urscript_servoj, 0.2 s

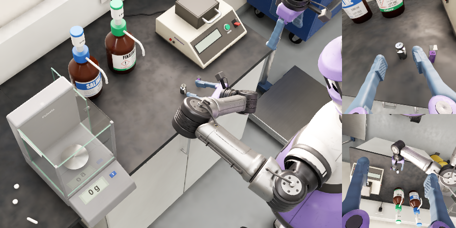R joints 162 0 -111 61 -18 111 -119, 308 10 510, 0 0 -100, 0 100 0, 100. L joints 97 7 -124 107 -152 95 129, 546 66 53, 90 23 -37, 24 -97 0, 48. Torso joints 218. Camera -91 896 1541, 36 -40 -85, -71 -70 3
servoj([2.8233, 0.0004, -1.9458, 1.0653, -0.3173, 1.9368, -2.0801]) # right
rq_move(0) # right
servoj([1.7015, 0.1292, -2.1577, 1.8752, -2.6514, 1.6654, 2.2556]) # left
rq_move(134) # left
set_torso([0.218])

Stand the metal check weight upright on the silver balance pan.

servoj([1.6779, 0.1334, -2.1756, 1.8123, -2.6778, 1.6128, 2.2442]) # left
